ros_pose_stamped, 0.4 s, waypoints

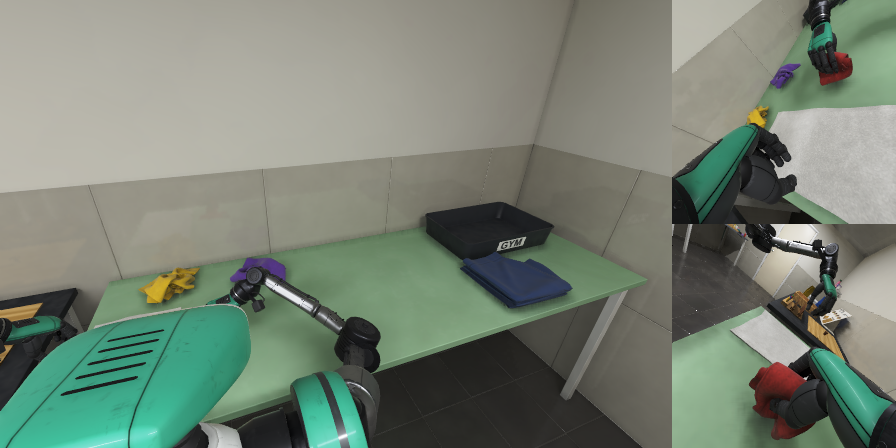R 545 -12 74, -2 24 -97, -8 97 24, 12, tips 17 29 125, 21 57 127, 4 55 126, -12 50 122, -28 49 109. L 536 326 149, 7 -6 -100, -71 70 -9, 19, tips 15 -30 124, 21 -64 125, 4 -64 126, -13 -64 121, -28 -66 109. Base. Camera -192 -113 774, 84 -31 -45, -34 -94 1
right_pose: {position: {x: 0.5453, y: -0.0120, z: 0.0739}, orientation: {x: 0.040, y: -0.992, z: -0.122, w: 0.007}}
right_gripper: {position: 0.0123}
right_thumb: {thumb_x: 0.0172, thumb_y: 0.0286, thumb_z: 0.1246}
right_index: {index_x: 0.0209, index_y: 0.0572, index_z: 0.1268}
right_middle: {middle_x: 0.0044, middle_y: 0.0547, middle_z: 0.1261}
right_ring: {ring_x: -0.0120, ring_y: 0.0501, ring_z: 0.1219}
right_little: {little_x: -0.0278, little_y: 0.0485, little_z: 0.1095}
left_pose: {position: {x: 0.5363, y: 0.3259, z: 0.1490}, orientation: {x: -0.384, y: 0.922, z: -0.039, w: 0.019}}
left_gripper: {position: 0.0189}
left_thumb: {thumb_x: 0.0151, thumb_y: -0.0297, thumb_z: 0.1243}
left_index: {index_x: 0.0207, index_y: -0.0635, index_z: 0.1249}
left_middle: {middle_x: 0.0041, middle_y: -0.0637, middle_z: 0.1256}
left_ring: {ring_x: -0.0128, ring_y: -0.0644, ring_z: 0.1213}
left_little: {little_x: -0.0278, little_y: -0.0664, little_z: 0.1094}
base: {forward: 0.0000, left: 0.0000, turn_left: 0.000}

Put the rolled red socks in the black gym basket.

right_pose: {position: {x: 0.5462, y: -0.0120, z: 0.0946}, orientation: {x: 0.039, y: -0.992, z: -0.122, w: 0.008}}
right_gripper: {position: 0.0000}
right_thumb: {thumb_x: 0.0201, thumb_y: 0.0689, thumb_z: 0.1064}
right_index: {index_x: 0.0191, index_y: 0.0298, index_z: 0.1160}
right_middle: {middle_x: 0.0044, middle_y: 0.0406, middle_z: 0.1201}
right_ring: {ring_x: -0.0113, ring_y: 0.0459, ring_z: 0.1196}
right_little: {little_x: -0.0277, little_y: 0.0485, little_z: 0.1095}
left_pose: {position: {x: 0.5366, y: 0.3259, z: 0.1486}, orientation: {x: -0.384, y: 0.922, z: -0.039, w: 0.019}}
left_thumb: {thumb_x: 0.0149, thumb_y: -0.0293, thumb_z: 0.1243}
left_middle: {middle_x: 0.0041, middle_y: -0.0636, middle_z: 0.1256}
base: {forward: -0.0001, left: 0.0002, turn_left: 0.000}
